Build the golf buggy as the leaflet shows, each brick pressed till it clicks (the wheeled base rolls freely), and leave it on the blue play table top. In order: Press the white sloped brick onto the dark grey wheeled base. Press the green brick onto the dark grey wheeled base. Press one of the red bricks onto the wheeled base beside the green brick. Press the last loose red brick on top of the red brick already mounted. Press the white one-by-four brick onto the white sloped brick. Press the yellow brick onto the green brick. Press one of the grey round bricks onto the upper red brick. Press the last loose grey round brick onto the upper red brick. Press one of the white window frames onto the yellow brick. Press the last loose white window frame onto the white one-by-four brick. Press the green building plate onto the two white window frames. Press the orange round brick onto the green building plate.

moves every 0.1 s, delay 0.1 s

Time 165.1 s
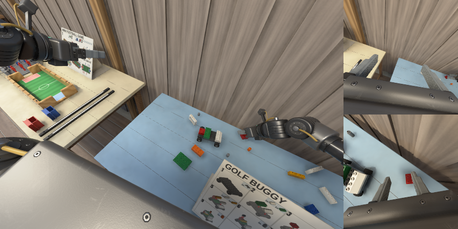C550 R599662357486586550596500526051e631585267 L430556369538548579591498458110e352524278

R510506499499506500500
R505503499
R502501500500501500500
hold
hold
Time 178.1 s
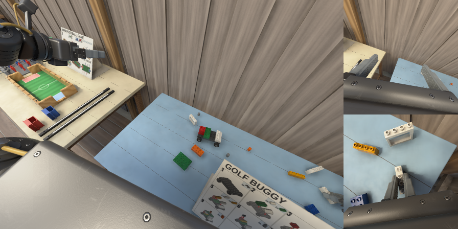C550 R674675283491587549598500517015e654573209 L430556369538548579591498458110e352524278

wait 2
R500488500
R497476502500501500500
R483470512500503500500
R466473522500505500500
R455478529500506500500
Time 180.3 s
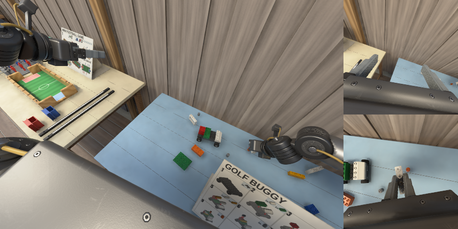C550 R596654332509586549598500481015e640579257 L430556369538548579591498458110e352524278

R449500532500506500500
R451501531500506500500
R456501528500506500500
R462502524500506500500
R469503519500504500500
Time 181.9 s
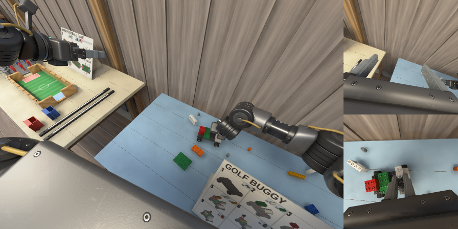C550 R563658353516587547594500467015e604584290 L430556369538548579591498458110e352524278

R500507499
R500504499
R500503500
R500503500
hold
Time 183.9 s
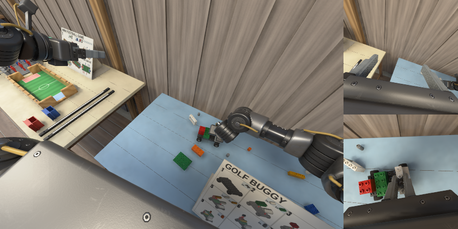C550 R563663353517586548594500467015e604586289 L430556369538548579591498458110e352524279

hold
R500501500500500500514
R500501500500500500511
hold
R500501500
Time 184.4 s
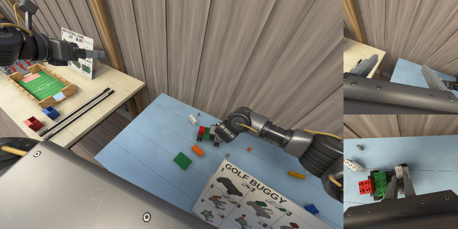C550 R563663353517586548594500467022e604586289 L430556369538548579591498458110e352524278

hold
hold
R500487500500500500540
R504475498500500500540
R519472489500500500540
R537481478499500500540
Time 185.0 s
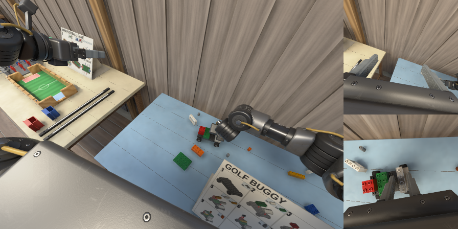C550 R563658353516586548594500467036e605584289 L430556369538548579591498458110e352524278

R549488472499500500534
R552493470500500500500
R552497469
R551500470
R551502470e542494453
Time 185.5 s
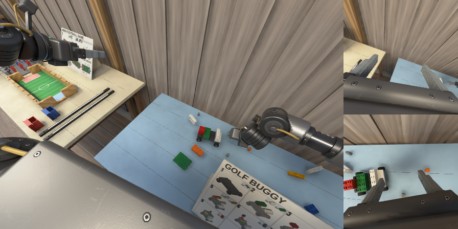C550 R583652342517586548594500467084e625580276 L430556369538548579591498458110e352524278

R551503470500499500500e539492450
R551505470
R551506470
R551508469
R550509470
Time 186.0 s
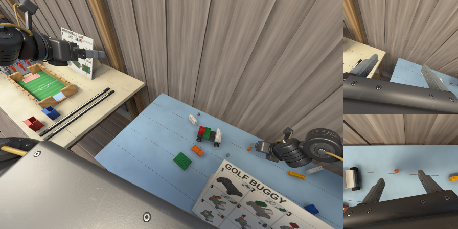C550 R611654325516586547595500468084e644577251 L430556369538548579591498458110e352524278

R549511471
R550512471500499500500
R550515471
R548516472
R541516476
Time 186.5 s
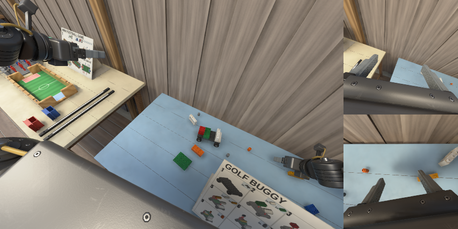C550 R636660311516587547595500468084e652575226 L430556369538548579591498458110e352524278

R533515480
R521512487
R513508492
R505504497
hold
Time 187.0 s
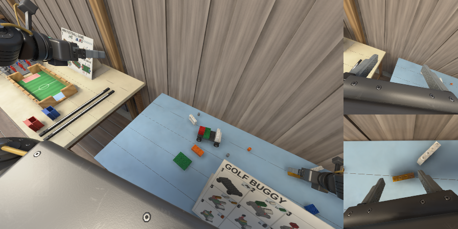C550 R650666303516587548595500469084e653575216 L430556369538548579591498458110e352524278

R500500500
R500500500
hold
R501506502
R501517505e498506510
R501523505
R501521503
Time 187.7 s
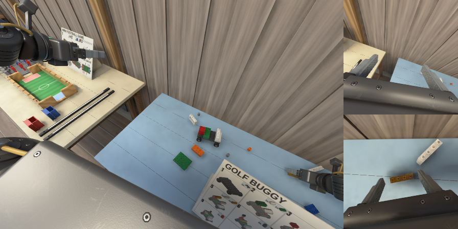C550 R651670303516587548595500468084e653576217 L430556369538548579591498458110e352524279

R500514500
hold
R500501499
hold
hold
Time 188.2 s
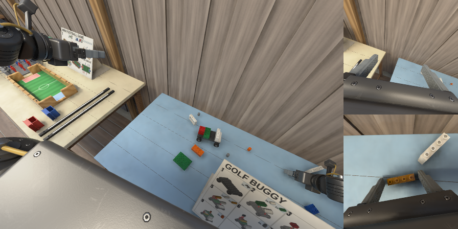C550 R651676304516587548595500468084e652579220 L430556369538548579591498458110e352524278

R500500500500500500460
R500500500500500500460
R500500500500500500460
R500500500500500500460
R500500500500500500490
R500500500500500500490
R500500500500500500490
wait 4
R500487500
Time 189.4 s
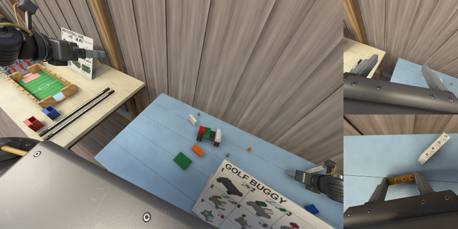C550 R651676304516587548595500468063e652579220 L430556369538548579591498458110e352524278

R497476502500498500500
R484471509500492500500
R468474518500485500500
R458479523500481500500
R455483525499480500500
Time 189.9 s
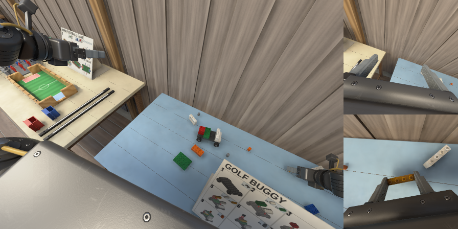C550 R645666307511586549598500478063e653575220 L430556369538548579591498458110e352524279

R454486526500480500500
R454488526500480501500
R453490525500480501500
R453491525500480500500e492500534
R452492525500480500500e491498536
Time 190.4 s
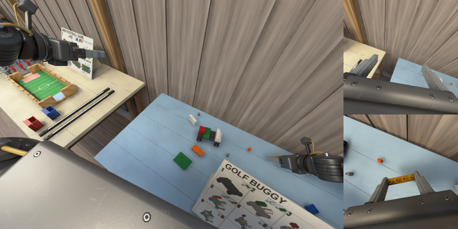C550 R625659318496587550600500509063e651575232 L430556369538548579591498458110e352524278

R453492525500480500500
R453494524500480500500
R452494525500480500500
R453496524500481500500
R453496525500481500500
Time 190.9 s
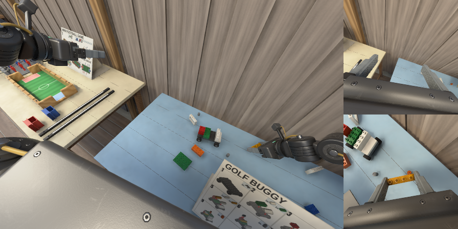C550 R599656331478587545589500545063e645575250 L430556369538548579591498458110e352524278

R453497524500481500500
R452497524500480500500
R453498523500480500500
R454499523500480500500
R454500523500480500500
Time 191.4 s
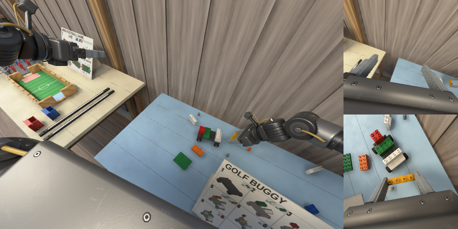C550 R575654343464587535569500573063e632575270 L430556369538548579591498458110e352524278

R455500523500481500500
R458502521500483500500
R465502518500485500500
R472502514500488500500
R479502510500491500500
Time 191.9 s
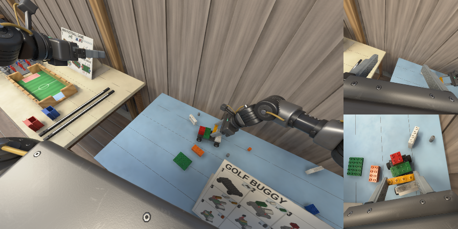C550 R554655354455587521543500590063e614574288 L430556369538548579591498458110e353524278

R486503507500494500500
R492501504500496500500
R496501502
hold
R500500500
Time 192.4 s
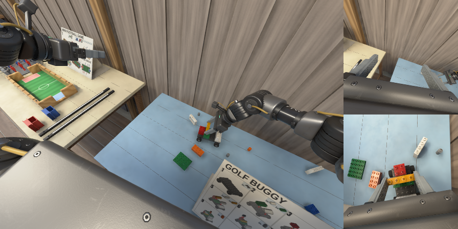C550 R547656357453587516533500594063e605573293 L430556369538548579591498458110e352524278

hold
hold
R500507499
R500513499
R499515499
R499511500
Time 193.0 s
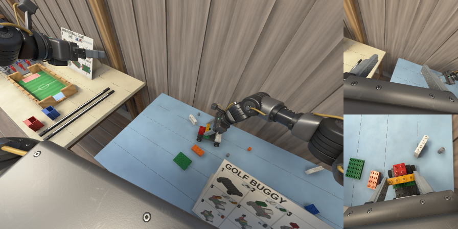C550 R547659357453587516533500594063e604575293 L430556369538548579591498458110e352524278

R499507501
R500504500
R500503500
R500504500
hold
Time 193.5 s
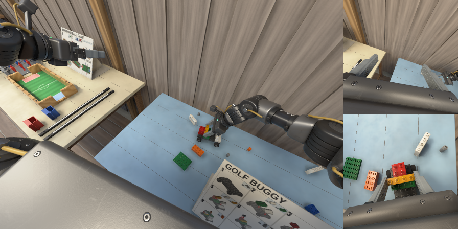C550 R546662357453587516533500594063e602577293 L430556369538548579591498458110e352524278

hold
hold
R500506500
R501509500
R501510500
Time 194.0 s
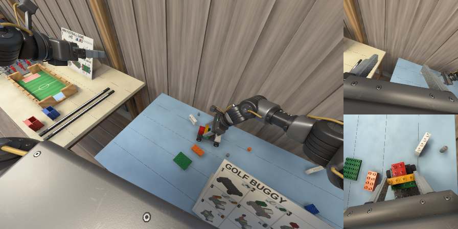C550 R546662358452586517533500594063e602577294 L430556369538548579591498458110e352524279

hold
R501505499
R501502499
hold
hold
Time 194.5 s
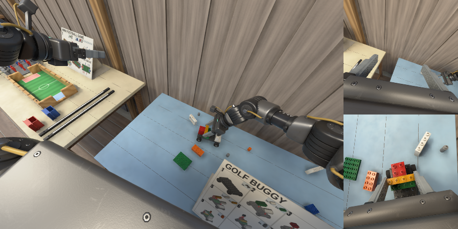C550 R546663358452586517533500594063e602578293 L430556369538548579591498458110e352524278

hold
hold
R500501500500500500514
R500501500500500500511
hold
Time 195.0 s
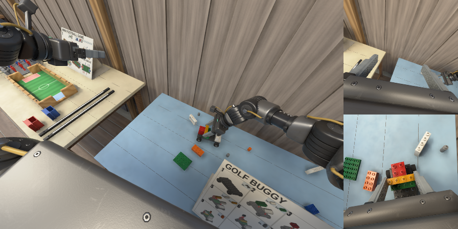C550 R546663358452586517533500594063e602577293 L430556369538548579591498458110e352524278

hold
hold
hold
R500487499 L496505519498502501460
R502475499500502500500 L494512537496503502460
R513474497500508500500 L504524543495504502460
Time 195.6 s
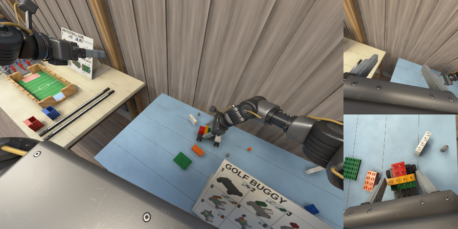C550 R546662358452586517533500594074e602577294 L429556371538549578590498457110e352525280

R525481494500515500500 L520534538496504503460
R533487489500519500500 L533538529496504503460
R535489488500521500500 L539538522496504503466
R535491488500521501500 L540538518496504503500e535571562
R535492488499521501500 L541540516496504503500
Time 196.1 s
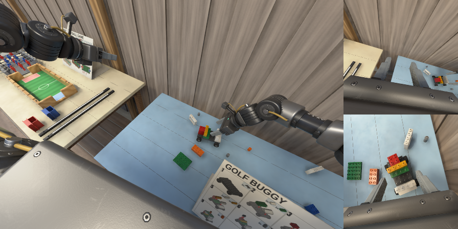C550 R558652354459587528555499583074e618574284 L439572388542557571587498451041e359547308

R535493488499520500500 L542539514496504503500e539539543
R536495487500520500500 L543539511496504503500e536530535
R537495487500520500500 L544538509496504503500e533521530
R537496487500520500500 L544538508496504504500e535520528
R537496487500521500500 L543538508496504504500
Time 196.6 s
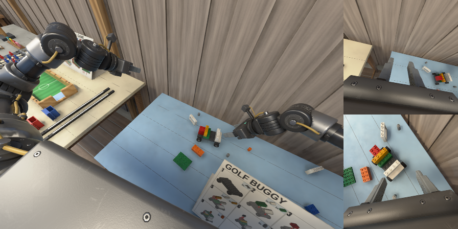C550 R576649348471587541581500559074e632574271 L459592395544564563583498445036e377568329

R536497487500521500500 L543539507496504503500
R536498487500520500500 L543539505496504503500
R537498487500520500500 L544539504496504503500
R537498486500521500500 L544539504496504504500
R538498486500521500500e512494482 L544539503496504504500
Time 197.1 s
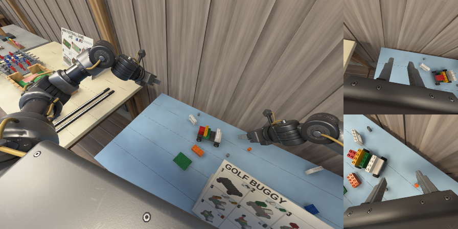C550 R594647342486586548596500527074e640574260 L481611399544571555579499439036e396580340

R537499486500520500500 L544539502496504503500
R537499486500520499500 L543538501496504503500
R537500485499521499500 L544539500497504504500
R537500486500521500500 L544538499497504504500
R537500485500521500500 L544539498497504504500
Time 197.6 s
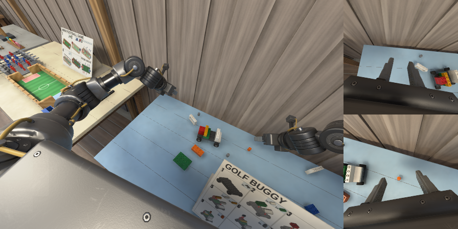C550 R613646335505586550600500491074e646572251 L503631400543577547574499433036e417590346

R537500485500521500500 L543539498497504503500
R537500485500520500500 L543539497497504503500
R537501485500520500500 L542538497496504503500
R537502484500521499500 L543538496497504504500
R537502484499521500500 L542537495497504504500
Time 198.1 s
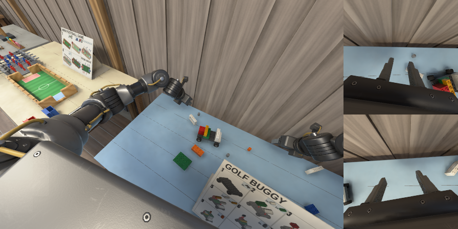C550 R631647327521586546590501457074e649571244 L525650399541583539569499428036e440596346

R537502484499521500500 L537533494498503503500
R536502484500520500500 L529527495498502502500
R535503484500520499500 L519518497499502502500
R535503484500521499500e501497499 L511510498499501501500
R536504484500521500500 L505504499
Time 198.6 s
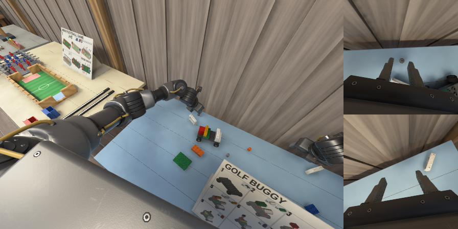C550 R648648320534587536572501430074e649571241 L541665397538586533565500424036e460597344

R535505484500520500500
R535506483499520500500
R533506484499520499500
R529506486500518499500
R523505489500514500500
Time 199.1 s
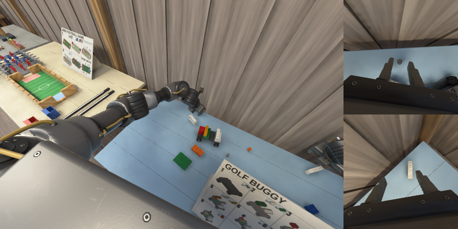C550 R667651312546587520540500408074e650571242 L543667397538587532565500424036e462597343

R516504492500510500500
R510502495500506500500
hold
R501500499
hold
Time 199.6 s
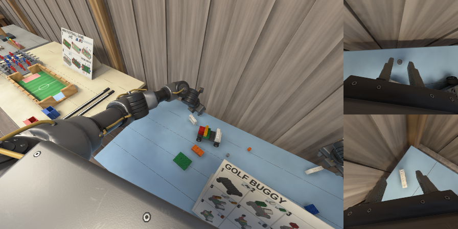C550 R675653308548587512525500403074e649572242 L543667397538587532565500424036e462597343

hold
L502512503
L504523505
L504525504
L502517502
L500509500501500500500
